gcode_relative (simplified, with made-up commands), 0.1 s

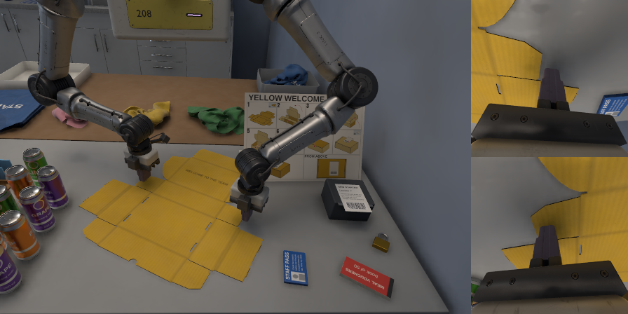R 138 -117 35, 0 0 -100, 54 84 0, 0. L 337 190 38, 0 0 -100, 54 84 0, 0. Base. Camera 907 42 664, -80 14 -59, 14 99 6

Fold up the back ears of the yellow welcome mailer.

T1 G91 G1 X0.1 Y0.0 Z-7.8
T2 G91 G1 X0.3 Y0.3 Z-9.3
